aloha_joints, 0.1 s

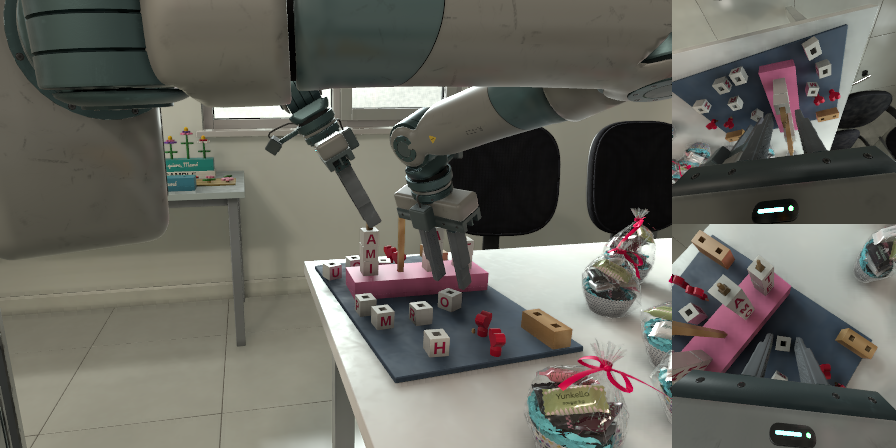R joints 92 25 -111 117 -121 70 90, 589 -59 852, 37 7 -93, 18 -98 0, 41. L joints 101 32 -110 139 54 -73 92, 512 77 940, 46 -18 -87, 39 92 1, 41. Torso joints 686. Base. Camera 20 -628 1151, 49 83 -26, 86 -51 0
[1.771, 0.562, -1.928, 2.427, 0.947, -1.274, 1.607, 0.32, 1.608, 0.444, -1.933, 2.044, -2.116, 1.221, 1.577, 0.32, 0.686, 0.000, 0.000, 0.000]

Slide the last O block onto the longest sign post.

[1.923, 0.559, -1.908, 2.380, 1.200, -1.216, 1.352, 0.32, 1.610, 0.444, -1.932, 2.044, -2.114, 1.222, 1.576, 0.32, 0.685, 0.000, 0.000, 0.000]
